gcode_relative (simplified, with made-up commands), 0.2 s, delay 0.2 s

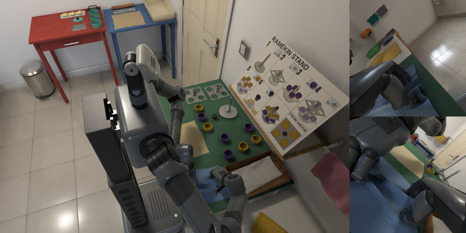R 348 -188 17, 1 1 -100, 0 100 1, 36, tips 17 22 123, 26 75 125, 6 73 125, -15 72 121. L 194 -178 16, 0 -1 -100, 0 100 -1, 36, tips 17 -19 123, 26 -71 124, 6 -72 124, -14 -68 121. Base. Camera 5 -607 1148, 18 62 -77, 95 -30 -1

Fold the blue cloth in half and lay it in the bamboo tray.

T1 G91 G1 X-0.1 Y-0.1 Z-0.4 A0.0 B0.0 C0.0 S28.4
T1 M100 (thumb) -0.1 2.7 -0.8
T1 M100 (index) -1.0 -4.6 0.1
T1 M100 (middle) 0.0 -1.2 0.1
T2 G91 G1 X0.0 Y0.0 Z0.0 A0.0 B0.0 C0.0 S0.0
T2 M100 (thumb) 0.7 -4.0 -0.4
T2 M100 (index) -0.8 4.7 -0.1
T2 M100 (middle) 0.0 4.7 0.1
T2 M100 (ring) -0.5 3.8 0.0
